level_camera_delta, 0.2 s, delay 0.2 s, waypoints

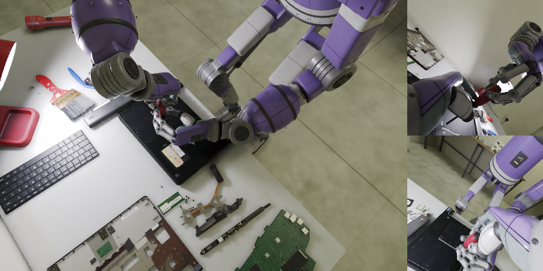R -60 631 409, -1 100 -4, 75 4 66, 13, tips 15 32 124, 24 62 125, 6 60 124, -10 43 55. L -67 681 410, -80 2 60, 60 5 80, 10, tips 16 -30 125, 21 -54 126, 4 -55 125, -10 -35 99. Base. Camera 788, 7 89 45, 100 -8 0

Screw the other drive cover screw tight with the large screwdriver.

R499504501499563497487t502520493i498489496m499492497r500499501 L499500499500500500499t500500500i500500500m500500500r500500500 B500500500
